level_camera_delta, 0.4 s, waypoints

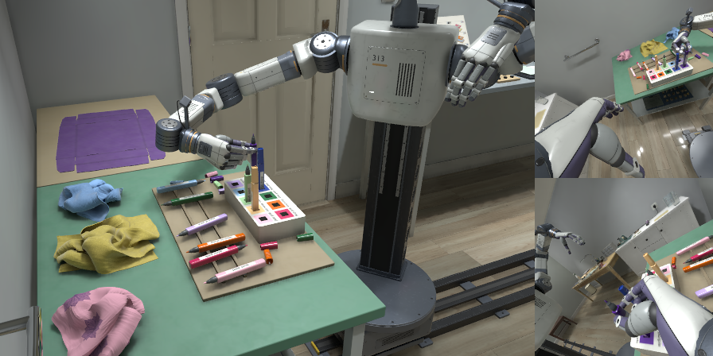R -45 501 1172, 89 21 39, 39 4 -92, 4, tips 15 32 125, 16 59 126, 7 44 68, -10 41 60, -21 40 54. L 434 294 1011, 0 98 21, 79 -12 59, 96, tips 15 12 123, 21 -106 124, 4 -106 125, -13 -107 122, -28 -104 102. Base. Camera 1456, 0 45 89, 100 0 0

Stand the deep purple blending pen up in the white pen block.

R500534500500500500496t500505499i501494498m500500499r500500500l501500500 L500500499500499500500 B500500500
